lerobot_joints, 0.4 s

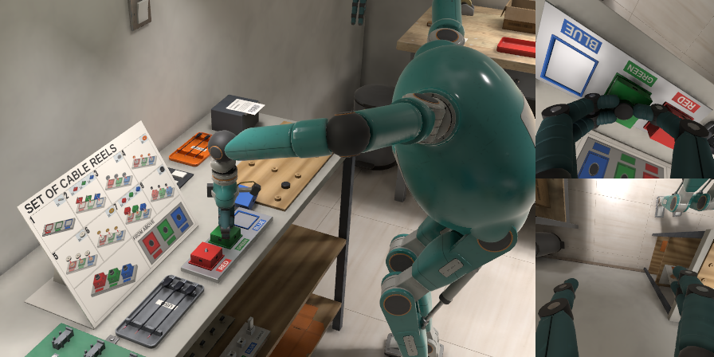R joints -61 99 115 97 110 -115 -75, 334 -508 275, 0 0 -100, 0 100 0, 126, tips 0 -75 146, 12 74 147, -12 74 147. L joints 130 96 -118 91 -72 70 121, 503 471 40, 1 0 -100, -27 96 0, 17, tips 0 18 129, 12 -15 130, -12 -17 131. Torso joints 374. Base. Camera 58 1808 1058, 21 -82 -53, -97 -25 0
{"right_j1.pos": -60.7, "right_j2.pos": 98.6, "right_j3.pos": 115.3, "right_j4.pos": 97.0, "right_j5.pos": 110.1, "right_j6.pos": -115.2, "right_j7.pos": -75.4, "right_grip.pos": 100, "right_thumb_x.pos": 0.0, "right_thumb_y.pos": -74.9, "right_thumb_z.pos": 145.6, "right_index_x.pos": 11.5, "right_index_y.pos": 73.6, "right_index_z.pos": 146.7, "right_middle_x.pos": -11.5, "right_middle_y.pos": 73.6, "right_middle_z.pos": 146.7, "left_j1.pos": 129.5, "left_j2.pos": 95.7, "left_j3.pos": -118.1, "left_j4.pos": 91.1, "left_j5.pos": -72.3, "left_j6.pos": 70.0, "left_j7.pos": 120.8, "left_grip.pos": 13, "left_thumb_x.pos": 0.0, "left_thumb_y.pos": 18.1, "left_thumb_z.pos": 129.0, "left_index_x.pos": 11.5, "left_index_y.pos": -14.7, "left_index_z.pos": 130.0, "left_middle_x.pos": -11.5, "left_middle_y.pos": -16.8, "left_middle_z.pos": 130.5, "t1.pos": 374.5, "forward.pos": 0.0, "left.pos": 0.0, "turn_left.pos": 0.0}

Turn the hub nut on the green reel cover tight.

{"right_j1.pos": -60.8, "right_j2.pos": 98.6, "right_j3.pos": 115.2, "right_j4.pos": 97.0, "right_j5.pos": 110.1, "right_j6.pos": -115.1, "right_j7.pos": -75.4, "right_grip.pos": 100, "right_thumb_x.pos": 0.0, "right_thumb_y.pos": -74.9, "right_thumb_z.pos": 145.6, "right_index_x.pos": 11.5, "right_index_y.pos": 73.6, "right_index_z.pos": 146.8, "right_middle_x.pos": -11.5, "right_middle_y.pos": 73.6, "right_middle_z.pos": 146.8, "left_j1.pos": 127.6, "left_j2.pos": 95.7, "left_j3.pos": -116.0, "left_j4.pos": 90.9, "left_j5.pos": -72.6, "left_j6.pos": 70.4, "left_j7.pos": 72.3, "left_grip.pos": 2, "left_thumb_x.pos": 0.0, "left_thumb_y.pos": 14.7, "left_thumb_z.pos": 127.9, "left_index_x.pos": 11.5, "left_index_y.pos": -12.6, "left_index_z.pos": 129.1, "left_middle_x.pos": -11.5, "left_middle_y.pos": -13.2, "left_middle_z.pos": 129.1, "t1.pos": 374.7, "forward.pos": 0.0, "left.pos": 0.0, "turn_left.pos": 0.0}
